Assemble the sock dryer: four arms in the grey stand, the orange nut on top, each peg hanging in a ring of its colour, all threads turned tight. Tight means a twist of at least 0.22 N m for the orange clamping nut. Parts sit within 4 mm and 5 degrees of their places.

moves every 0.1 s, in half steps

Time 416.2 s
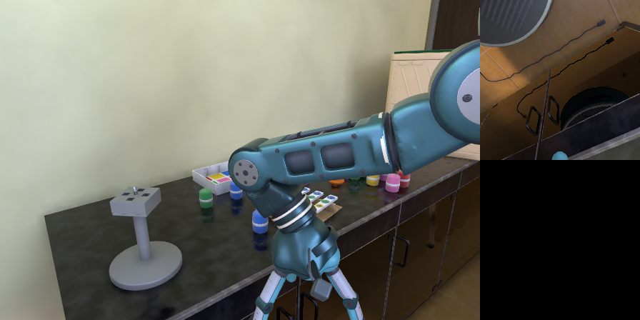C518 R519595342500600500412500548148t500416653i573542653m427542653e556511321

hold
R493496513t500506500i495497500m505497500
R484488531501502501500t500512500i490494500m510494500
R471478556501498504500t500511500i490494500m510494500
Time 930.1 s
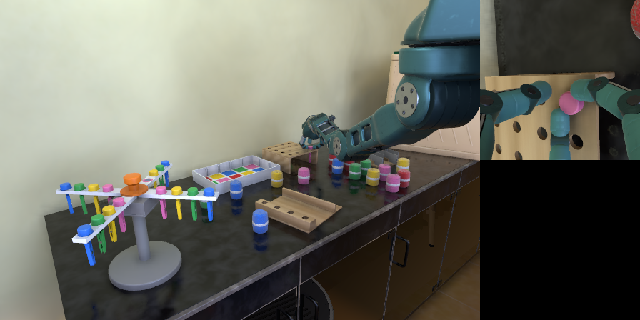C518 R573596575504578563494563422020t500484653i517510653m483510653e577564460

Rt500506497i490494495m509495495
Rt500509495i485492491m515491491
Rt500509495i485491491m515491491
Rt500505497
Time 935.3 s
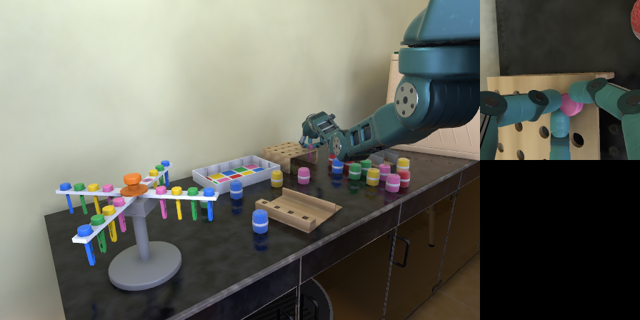C518 R573595575504578563494563422012t500493647i516509651m484509651e577564460

R500490500
R500490500
R500488500
R500476500
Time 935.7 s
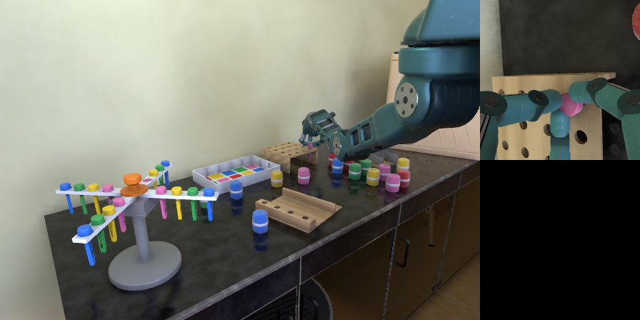C518 R573593575504578562494563422012t500493647i516509651m484509651e577564460

R500462500
R500452500
R499452499
R499470499
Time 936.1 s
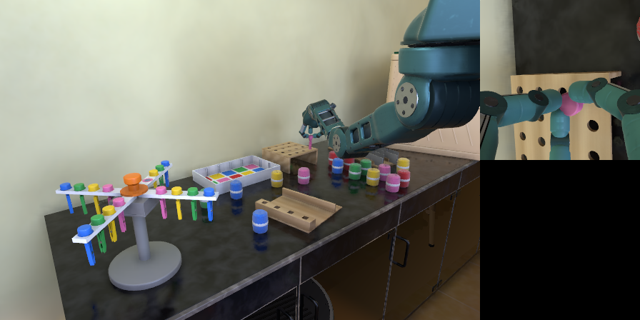C518 R573583575504578563494563422012t500493647i516509651m484509651e576563461

R500490500
hold
hold
hold
R500478500
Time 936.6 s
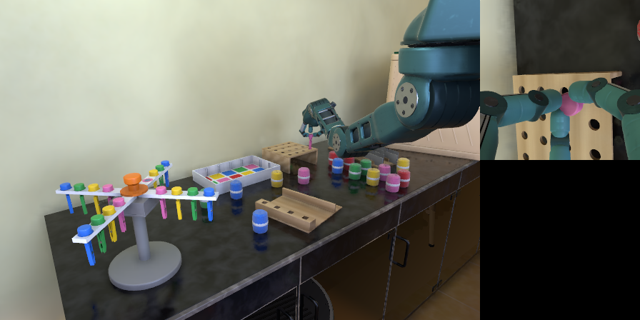C518 R573583575504578562494563422012t500493647i516509651m484509651e576562461

R496458496
R481442479
R462442455
R442450430
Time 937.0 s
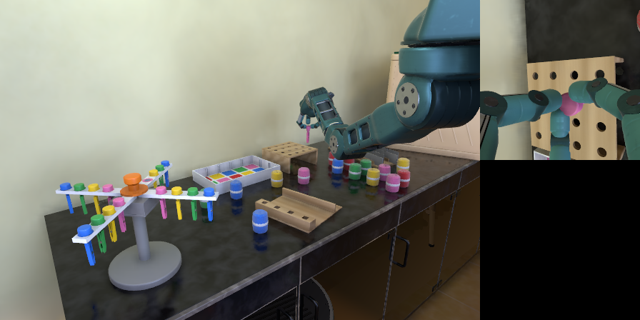C518 R568571569504578563494563423012t500493647i516509651m484509651e574563460

R426462409
R418472401
R416476400
R416478400
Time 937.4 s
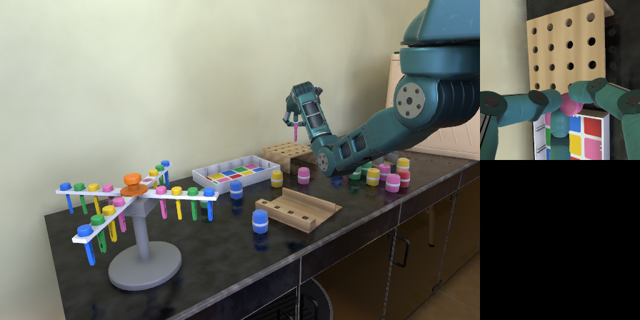C518 R551565549504577563494563423012t500493647i516509651m484509651e564573452

R415478398499502499500
R415478398
R415478398499504499500
R415478398
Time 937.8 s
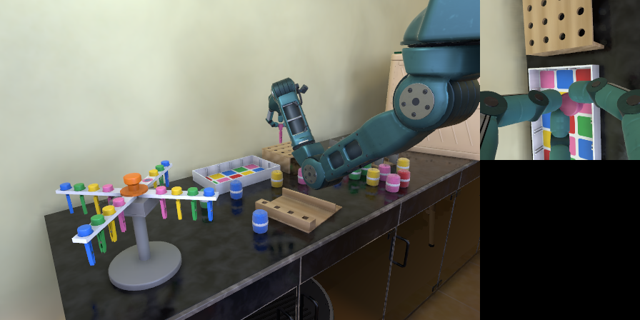C518 R533560529506577563494563423012t500493647i516509651m484509651e552577443

R415476398499504501500
R415476398
R413476400
R413478400499502499500
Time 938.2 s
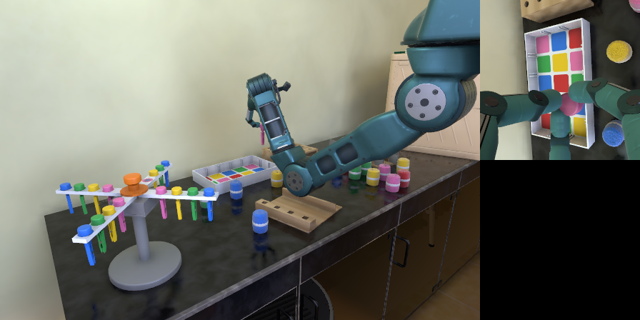C518 R514555508506578563492563423012t500493647i516509651m484509651e538576433

R416478400
R416476400
R416476400
R416478400
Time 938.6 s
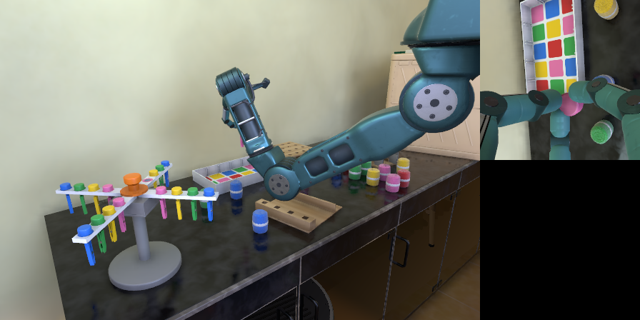C518 R496550487507578563492563423012t500493647i516509651m484509651e524572421

R416478400500498500500
R418476401
R418476401500496500500
R418476401
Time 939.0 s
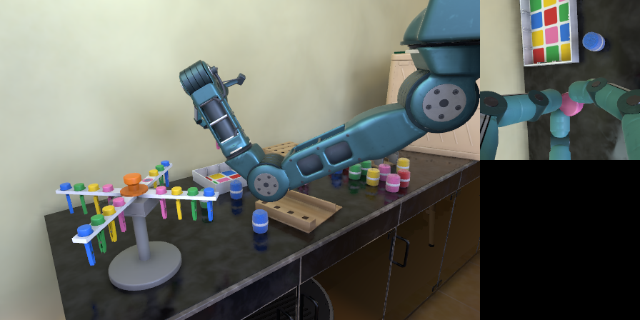C518 R478545466505577563493563423012t500493647i516509651m484509651e513565407

R416476400497496500500
R416478400497494500500
R418478401500494500500
R418482401500494500500
